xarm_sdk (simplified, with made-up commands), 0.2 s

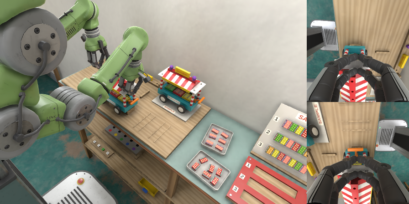R 422 -89 172, 2 17 -99, -100 -3 -2, 0, tips 19 -8 146, 18 5 146, -18 6 142, -18 -7 142. L 437 122 185, 1 -14 -99, 100 3 1, 0, tips 18 7 146, 18 -7 147, -18 -7 147, -18 6 147. Base. Camera -24 -585 732, 56 46 -69, 66 -75 4
right.set_servo_cartesian([422.5, -89.5, 171.8, -178.6, 9.8, -88.3])
right.set_gripper_position(0)
right.move_thumb(18.6, -7.8, 145.9)
right.move_index(18.4, 5.1, 146.2)
right.move_middle(-18.4, 5.6, 142.3)
right.move_ring(-18.4, -7.2, 142.4)
left.set_servo_cartesian([436.5, 122.0, 185.3, 179.6, 7.9, 91.8])
left.set_gripper_position(0)
left.move_thumb(18.0, 6.8, 146.5)
left.move_index(18.4, -6.5, 147.1)
left.move_middle(-18.4, -7.2, 146.9)
left.move_ring(-18.4, 6.2, 146.8)
base.move(0.0, 0.0, 0.0)

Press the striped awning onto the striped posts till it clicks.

right.set_servo_cartesian([418.3, -90.1, 150.9, -180.1, 8.4, -88.5])
right.move_thumb(18.6, -5.6, 144.9)
right.move_index(18.4, 2.1, 144.2)
right.move_middle(-18.4, 2.9, 144.2)
right.move_ring(-18.4, -4.7, 144.2)
left.set_servo_cartesian([440.2, 122.9, 183.4, 179.7, 7.9, 91.8])
left.move_thumb(18.0, -22.2, 126.5)
left.move_index(18.4, 35.5, 113.1)
left.move_middle(-18.4, 32.8, 114.9)
left.move_ring(-18.4, -35.8, 113.8)
